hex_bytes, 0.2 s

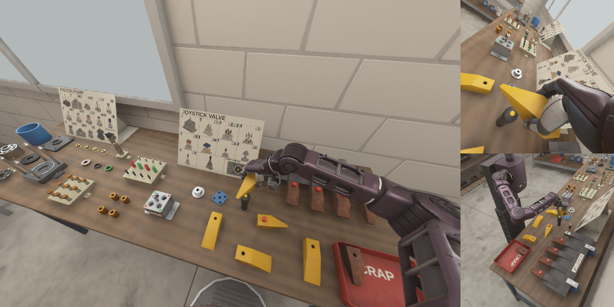R 76 468 315, -2 100 -4, -77 0 64, 37, tips 14 16 105, 19 65 105, 4 65 105, -8 36 47, -18 35 43. Base. Camera 651, 0 71 70, 100 0 0

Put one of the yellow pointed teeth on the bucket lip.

77476886D7FF87B737B92800800800800800800800800800800800800800800800800800800
